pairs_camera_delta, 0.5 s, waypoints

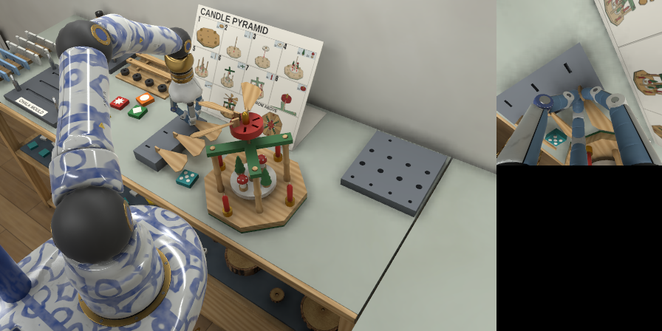R -164 -132 1278, 5 67 75, 99 8 -14, 2, tips 0 -7 145, 11 6 146, -7 2 146. Base. Camera 879, -8 -69 -72

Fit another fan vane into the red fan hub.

position x=-3 y=-48 z=-52 rotation rx=-0.6 ry=-4.1 rz=-5.2 grip=-2 thumb thumb_x=+0 thumb_y=+7 thumb_z=-3 index index_x=-12 index_y=-7 index_z=-7 middle middle_x=+11 middle_y=-5 middle_z=-6 | base forward=+0 left=+0 turn_left=+0.0
